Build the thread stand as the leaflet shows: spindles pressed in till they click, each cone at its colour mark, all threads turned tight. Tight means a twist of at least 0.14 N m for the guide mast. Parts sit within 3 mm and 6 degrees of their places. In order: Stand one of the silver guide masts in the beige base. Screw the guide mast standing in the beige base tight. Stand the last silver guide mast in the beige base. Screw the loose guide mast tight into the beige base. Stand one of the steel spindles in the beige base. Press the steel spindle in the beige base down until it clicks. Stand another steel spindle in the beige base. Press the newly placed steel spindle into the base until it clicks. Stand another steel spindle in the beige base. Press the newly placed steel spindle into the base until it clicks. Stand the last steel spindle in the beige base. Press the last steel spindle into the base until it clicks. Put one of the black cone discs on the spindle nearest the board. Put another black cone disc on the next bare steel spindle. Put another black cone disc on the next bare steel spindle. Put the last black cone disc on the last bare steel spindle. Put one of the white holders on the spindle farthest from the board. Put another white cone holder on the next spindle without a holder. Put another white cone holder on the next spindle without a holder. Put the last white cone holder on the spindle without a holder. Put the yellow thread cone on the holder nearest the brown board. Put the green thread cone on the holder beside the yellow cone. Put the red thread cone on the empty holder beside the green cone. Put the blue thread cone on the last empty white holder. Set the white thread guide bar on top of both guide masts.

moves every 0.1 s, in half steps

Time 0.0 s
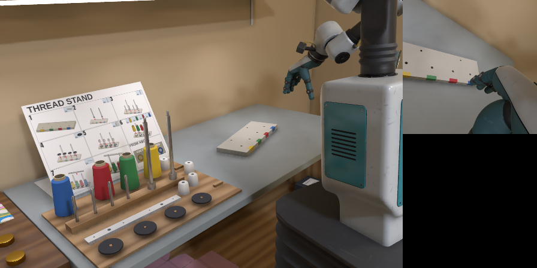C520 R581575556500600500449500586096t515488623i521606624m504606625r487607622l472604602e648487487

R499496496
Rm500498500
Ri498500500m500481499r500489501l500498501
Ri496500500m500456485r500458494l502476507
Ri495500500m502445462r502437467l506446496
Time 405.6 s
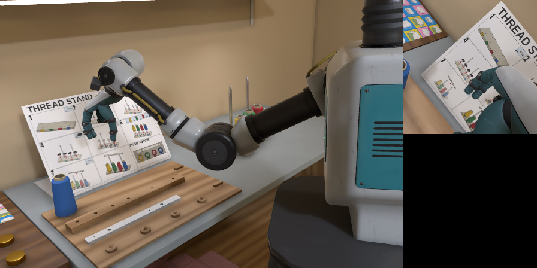C520 R425582486500600500409500541059t515510625i524584626m506584626r490541566l478539559e507578449

R412522395500466500500
R413526399500468500500
R423526412501472502500
R438528428499476503500
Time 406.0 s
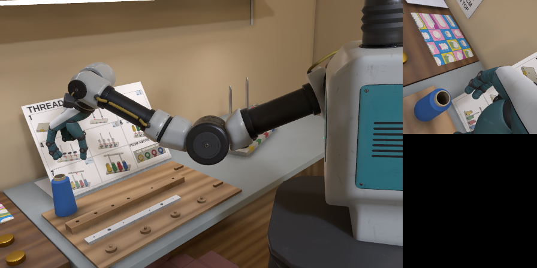C520 R409588468501600500402501521059t515510625i524584626m506584626r490541566l478539559e502570440

R457524450499480503500
R475520469499484503500
R490514485501490502500
hold
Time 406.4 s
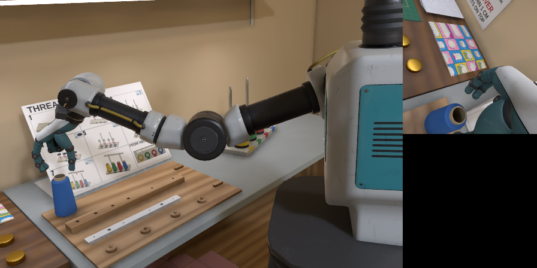C520 R404592462500600500401500512059t515510625i524584626m506584626r490541566l478539559e500566438

R501498497
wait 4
R500496500
hold
R502496499
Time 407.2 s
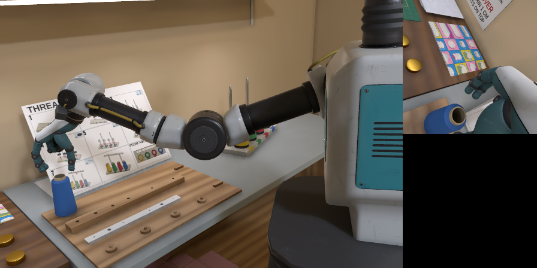C520 R403592462500600500401500512059t515510625i524584626m506584626r490541566l478539559e500566438

hold
hold
hold
R502512499
R504528499
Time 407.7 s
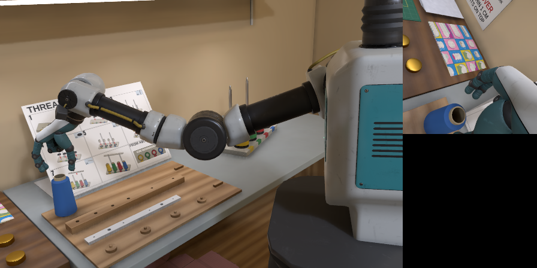C520 R403593463500600500401500512059t515510625i524584626m506584626r490541566l478539559e500566438

R504546499
R504550499m500499500
R502542499t501505500i500498500m500497499
R503528497t500503500i500497500
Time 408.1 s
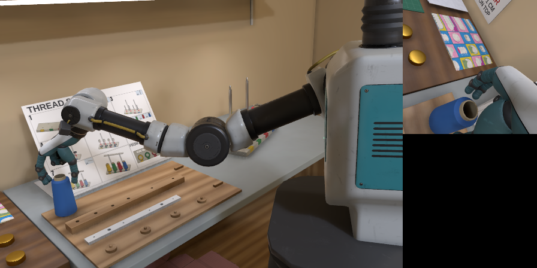C520 R404603463500600500401500512058t515510625i524584626m506583626r490541566l478539559e502570438

R501510497t501506499m500496499
Rt500500499i500500499m500500501
Rt500499500i500499500m500501501
Rt500504500i500495500m500495500
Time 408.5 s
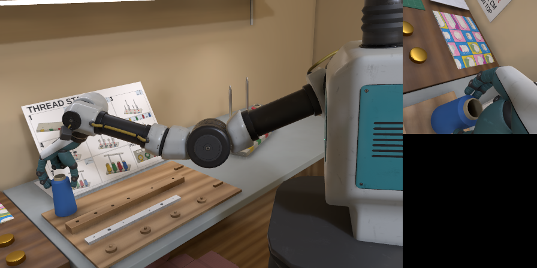C520 R404604463500600500401500512053t515513624i524581625m506581626r490541566l478539559e502571438

hold
Ri500495500m500494499
Rt500504500i500495500m500495500
Ri500495500m500495500
Rt500499500i500499500m500501500
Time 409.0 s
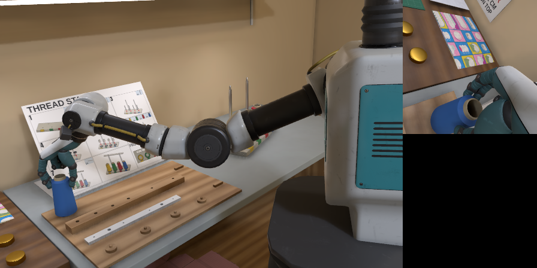C520 R404604463500600500401500512041t515518624i524574626m506573625r490541566l478539559e502571438

Rt500506499i500498499m500498499
Rt501513498i499495499m500495498r500500497l501500497
Rt501518497i499492499m500492498
Rt501516497r500500497
Rt501517497i499490499m500491498r500500497l501501498
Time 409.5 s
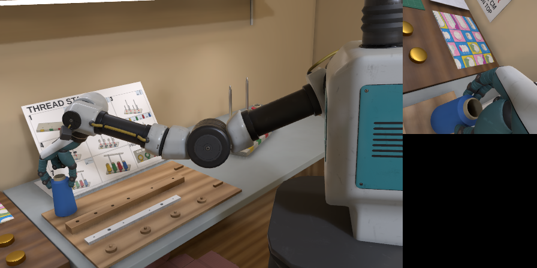C520 R404604463500600500401500512039t515520624i524574625m506573625r490541563l479539557e502571438

Ri499490498l501501498
Rr500500497l500500498
Rr499500497l500500498
R504492499
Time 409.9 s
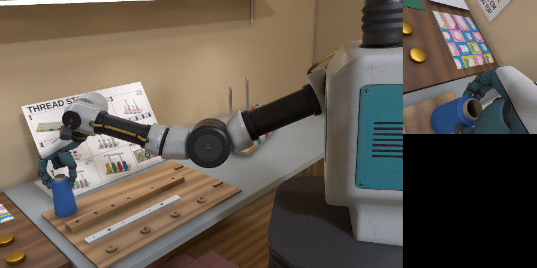C520 R404604463500600500401500512038t515520624i524573625m507572625r490540559l479540554e502571438

R506484500r500501497l500501498
R515474511
R529466530500502500500
R547456550500506500500r499501499l500501499
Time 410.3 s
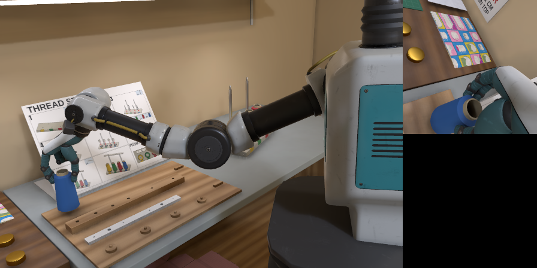C520 R406601465500600500401500512038t515519624i524573625m507572625r490541557l479541552e503572439

R564448570500508500500
R577442582500510500500
R584442590499510498500
R589442592499512498500
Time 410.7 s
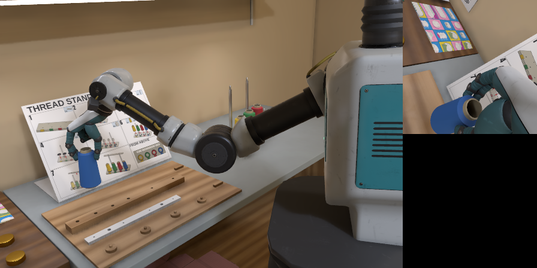C520 R420591481500600500402500518038t515519624i524573625m507572625r490542556l478542551e508579448

R589442592499512498500
R591444591500512500500
R593446590500512500500
R598448591500514500500
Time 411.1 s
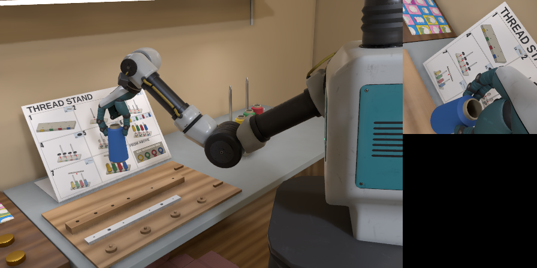C520 R437581499499600500404499526038t515519624i524573625m507572625r490542556l478542551e514582462

R599452590499516498500
R599456588499516498500
R601460588499518498500
R603464582500518500500
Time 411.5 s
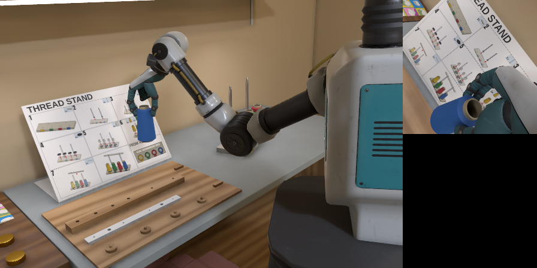C520 R456573517500600500407500537038t515519624i524573625m507572625r490542556l478542551e526581481

R601470577500520500500
R592478565500518500500t502518496m499493498r500501499
R578486551500516500500
R559492535500512500500
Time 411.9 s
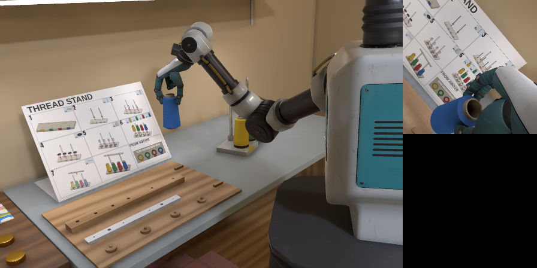C520 R474569531500600500412500548038t515520624i524573625m506572625r490543556l478542551e546579497

R540494521499508498500
R523496510499506498500
R510496503
hold
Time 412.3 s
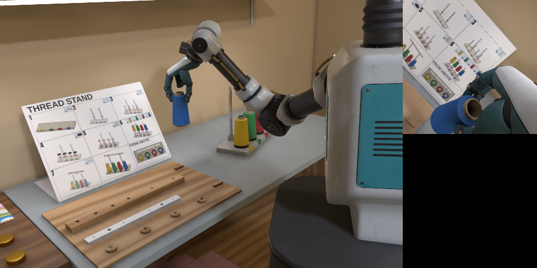C520 R480569535500600500415500552038t515520624i524573625m506572625r490543556l478542551e553577502

hold
hold
B495497500
B487492500
B477486500
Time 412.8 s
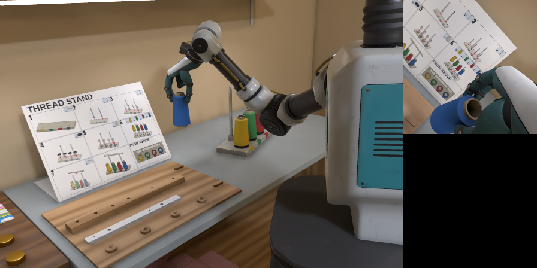C520 R481569535501600499414501552038t515520624i524573625m506572625r490543556l478542551e556577503

R511492500501500502500 B469481500
B463478501
B460476501
B460476501
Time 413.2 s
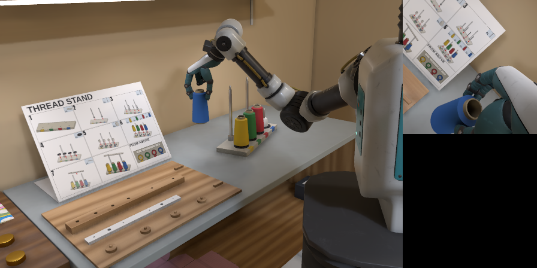C520 R499569539500600500414500552038t515520624i524573625m506572625r490543556l478542551e573576507

B464478500
B469481500
B476485500
B485491500
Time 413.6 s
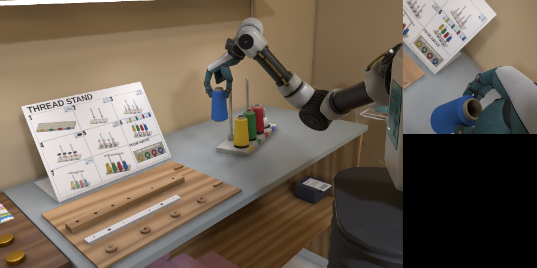C520 R513569543500600500414500552038t515520624i524573625m506572625r490543556l478542551e586577510

R497498497
hold
hold
hold
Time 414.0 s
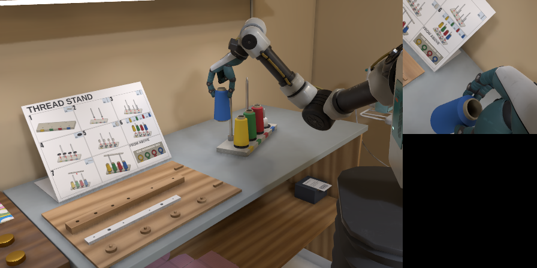C520 R514569543500600500414500552038t515520624i524573625m506572625r490543556l478542551e588577510

hold
hold
hold
hold
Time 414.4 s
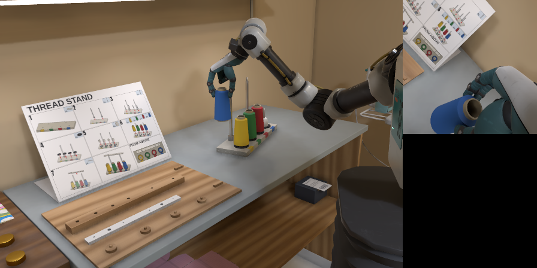C520 R515569544500600500414500552038t515520624i524573625m506572625r490543556l478542551e588577511

hold
R509484507500502500500
R522472519
R541454540500506500500
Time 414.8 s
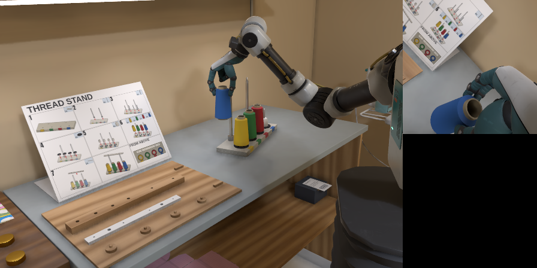C520 R516567545500600500415500552038t515520624i524573625m506572625r490543556l478542551e590575513

R553444554500508500500
R564436572501514502500
R573436583501518502500
R577444592500522500500
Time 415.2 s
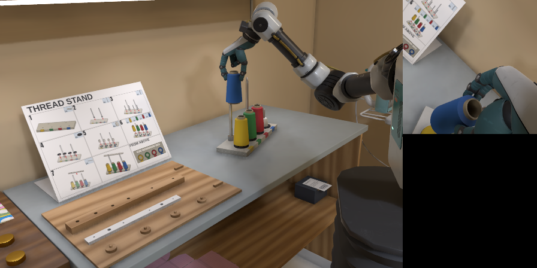C520 R528557559500600500419500559038t515520624i524573625m506572625r490543556l478542551e601563520

R578456596500524500500
R576472601502528499500
R575486606502532499500
R572506607502538499500
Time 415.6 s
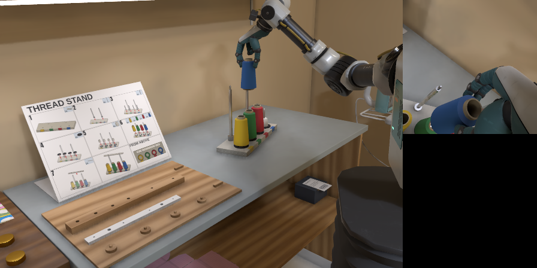C520 R542551579500600499432500573038t515520624i524573625m506572625r490543556l478542551e607554523

R568524609502540499500
R565544606502542499500
R556560599502542499500
R547574587502542499500
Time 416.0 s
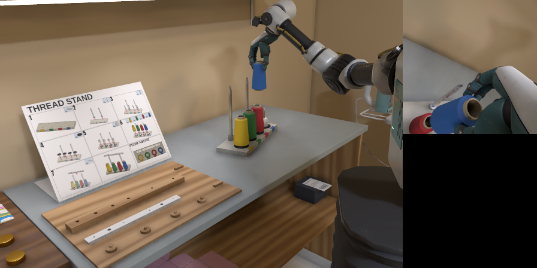C520 R555559601499600499454501589038t515520624i524573625m506572625r490543556l478542551e605554523

R535578574502538499500
R525574554502530499500
R516564537502522499500
R509548518504512499500
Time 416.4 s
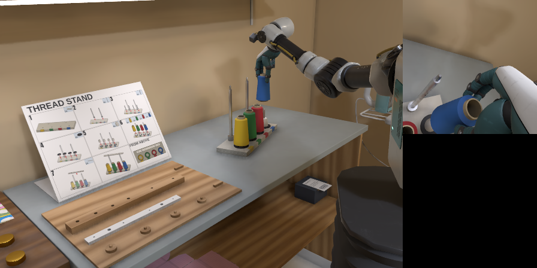C520 R560572613499600499473501596038t515520624i524573625m506572625r490543556l478542551e599556522

R505530507504506499500
R502514499
R500502496
hold
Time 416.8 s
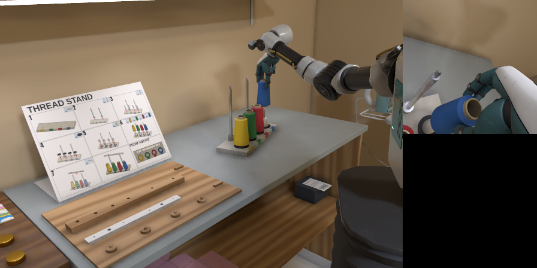C520 R561578615500600500477500597038t515520624i524573625m506572625r490543556l478542551e599557522

hold
hold
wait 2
R503494492
R503494490
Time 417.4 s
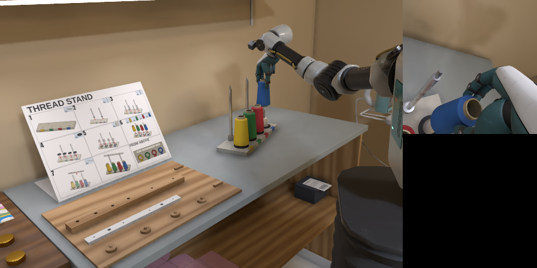C520 R561578615500600500477500597038t515520624i524573625m506572625r490543556l478542551e599557522

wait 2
R502496495
hold
R502504495
R504516494
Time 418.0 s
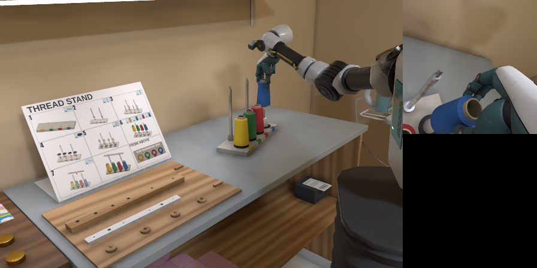C520 R561579614500600500477500597038t515520624i524573625m506572625r490543556l478542551e600558522

R506536493
R507554495
R507562495
R505558496
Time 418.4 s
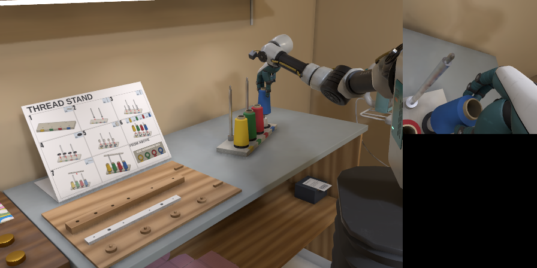C520 R562589614500600500476500597038t515520624i524573625m506572625r490543556l478542551e605562521

R502548495
R502538495
R502528495
R502520495
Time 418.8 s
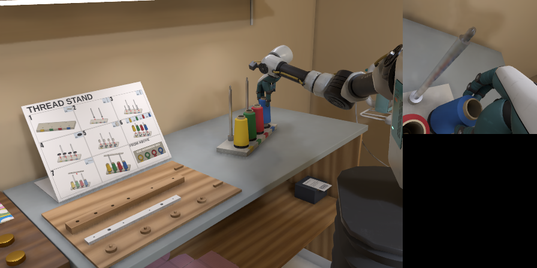C520 R562598614500600500476500597038t515520624i524573625m506572625r490543556l478542551e607565520

R502512495
hold
Rt500509498i499495499m500497499
Rt500501500i500499500m500499500
Rt500498500i500502500m500502500
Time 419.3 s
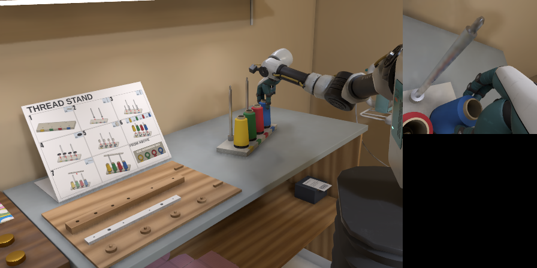C520 R562600614500600500477500597040t515518624i524574625m506573625r490543556l478542551e607566520

Rt500496500i500504500m500504500
Rt500493500i500508500m500508500r500499502l500499501
Rt500494500i500506500r500498506l500500503
Rt500497500i500503500r500499504l500499504
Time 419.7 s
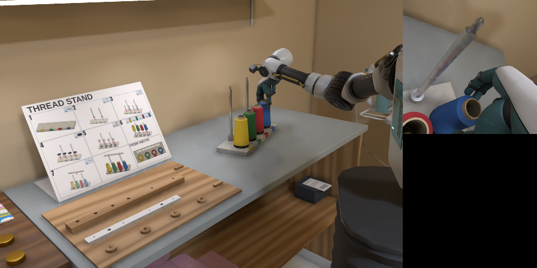C520 R562600614500600500477500597054t515512624i524581625m506581625r490541559l478541553e607566520

Rl501497504
Rr500499505l501498505
Rr500499505
Rr500500504
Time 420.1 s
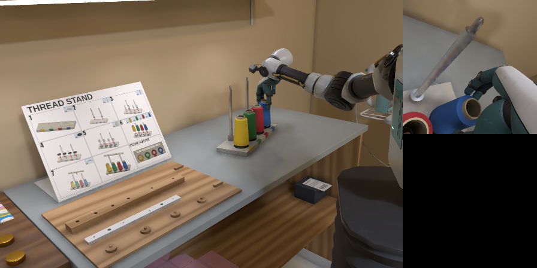C520 R562600614500600500477500597054t515512624i524581625m506581625r490540565l479539559e607566520

Rr500500502l500500501
hold
R500494496
R500482496
R502468495
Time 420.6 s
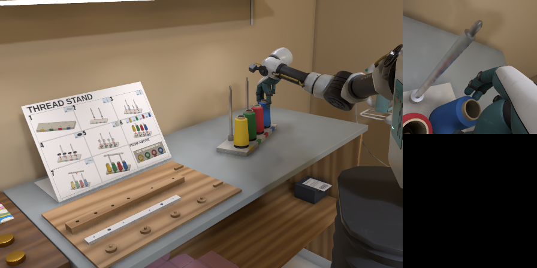C520 R562598614500600500477500597054t515512624i524581625m506581625r490540566l478539559e606565520

R502454495
R502448495t500505500i500495500m501495500
R502448489
R498448479t500505500i500495500m500495500
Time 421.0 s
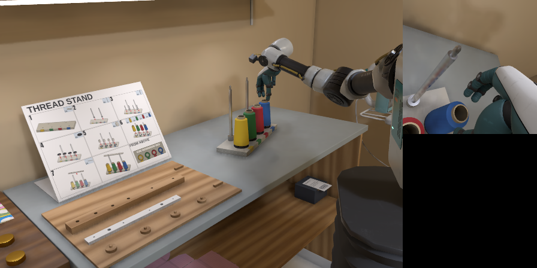C520 R562589613500600500477500597046t515516624i524577625m507577625r490540566l478539559e606562521

R494442462500502500500t500504500i500495500m500495500
R490428446t500504500i500495500m500495500
R481416428t500504500i500495500m500495500
R470410417498502501500t500504500i500495500m500495500
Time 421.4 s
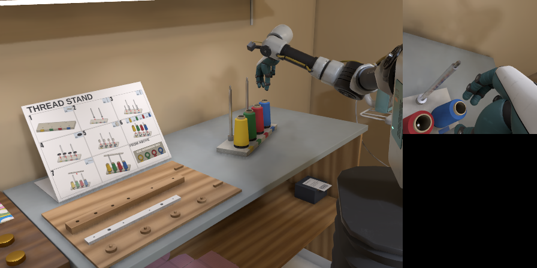C520 R558576603500600501478499597035t515520624i524571625m506571625r490540566l478539559e615558522

R458414415t500504500i500495500m500495500
R453424424498500501500t500504500i500495500m500495500
R452444437t500504500i500495500m500495500
R457458450t500505500i500495500m500495500
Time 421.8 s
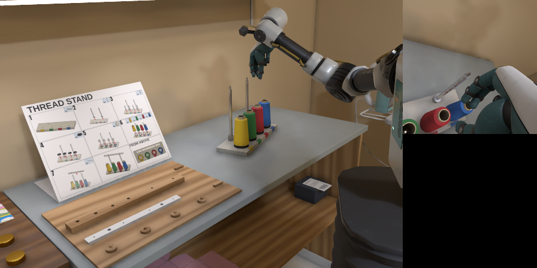C520 R550563590500600501478499598024t515525624i524565626m506564625r490540566l478539559e608560522

R467472466497498499500t500505500i500495500m500495500
R479482478t500505500i500495500m500495500
R489490489500498500500t500505500i500494500m500495500
Rt500505500m500496500
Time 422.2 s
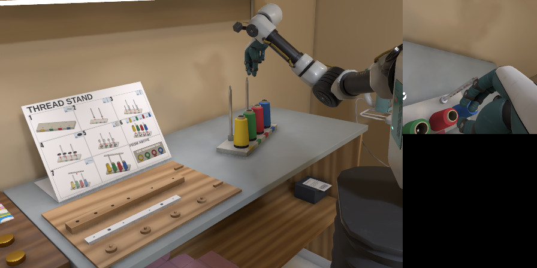C520 R545560586500600500477500597012t515531624i524558626m506558625r490540566l478539559e598562520

Rt500505500
Rt500505500
Rt500503499i500498499m500498499
Rt500508497i499496498m500496498r500500498l501500499
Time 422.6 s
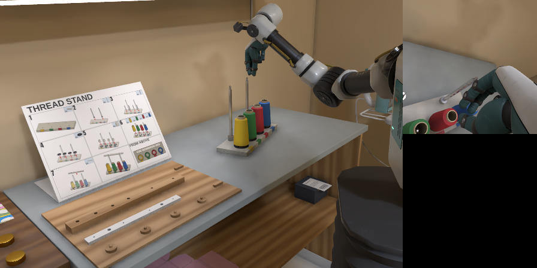C520 R546560586500600500477500597003t516537624i524555625m506555625r490540566l478539559e598562520

Rt499501500i500501500m500501500r500500501l501500500
R501496497i500502501m500502501r500500501
R502496499l500500501
hold
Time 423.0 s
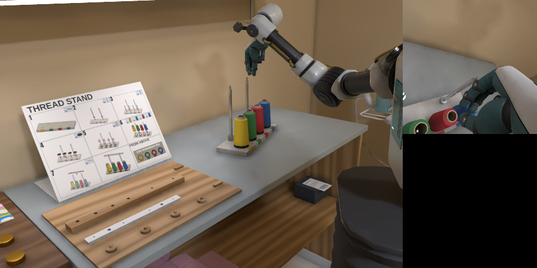C520 R546560587500600500477500597004t515537624i524556626m506556625r490540566l479539559e598562520

R501496497
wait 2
B500500503
B500500513
B501500528
